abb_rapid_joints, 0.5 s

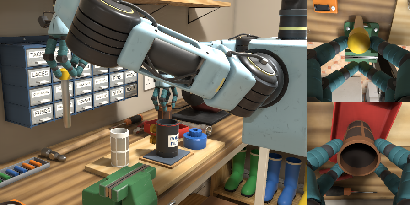R joints 93 42 -95 73 -87 87 121, 570 -263 132, 0 0 -100, -1 100 0, 38, tips 19 -27 130, 19 27 131, -19 28 131, -19 -28 131. L joints 125 56 -99 89 -70 110 -51, 466 303 350, 0 -1 -100, 5 -100 1, 22, tips 19 19 131, 19 -19 131, -19 -6 127, -19 6 127. Torso joints 729. Base. Camera -144 830 474, 56 -79 -24, -82 -58 1
T_ROB_R: MoveAbsJ [93.0,41.8,-95.4,73.4,-86.9,87.2,120.7], vmax, fine, tool0;
T_ROB_R: g_MoveTo 37.9;
T_ROB_R: Set_thumb [18.9,-26.9,130.3];
T_ROB_R: Set_index [18.6,27.1,130.6];
T_ROB_R: Set_middle [-18.6,27.6,130.6];
T_ROB_R: Set_ring [-18.6,-27.7,130.8];
T_ROB_L: MoveAbsJ [125.4,55.6,-99.1,89.2,-69.7,110.0,-51.4], vmax, fine, tool0;
T_ROB_L: g_MoveTo 21.7;
T_ROB_L: Set_thumb [18.9,19.0,130.6];
T_ROB_L: Set_index [18.6,-18.8,131.0];
T_ROB_L: Set_middle [-18.6,-6.3,126.7];
T_ROB_L: Set_ring [-18.6,5.9,126.8];
Set_torso [729.2];
Set_base [0.0,0.0,0.0];

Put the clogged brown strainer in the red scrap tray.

T_ROB_R: MoveAbsJ [96.5,41.2,-93.8,73.2,-85.5,91.7,117.9], vmax, fine, tool0;
T_ROB_R: g_MoveTo 64.9;
T_ROB_R: Set_thumb [19.0,-45.8,130.3];
T_ROB_R: Set_index [18.6,46.2,130.7];
T_ROB_R: Set_middle [-18.6,45.8,130.8];
T_ROB_R: Set_ring [-18.6,-45.7,130.9];
T_ROB_L: MoveAbsJ [125.5,55.7,-99.0,89.3,-69.7,110.0,-51.3], vmax, fine, tool0;
T_ROB_L: g_MoveTo 6.8;
T_ROB_L: Set_thumb [18.9,5.8,125.7];
T_ROB_L: Set_index [19.6,1.2,123.0];
T_ROB_L: Set_middle [-18.6,-0.5,124.1];
T_ROB_L: Set_ring [-18.6,-0.2,123.7];
Set_base [0.1,0.0,0.0];
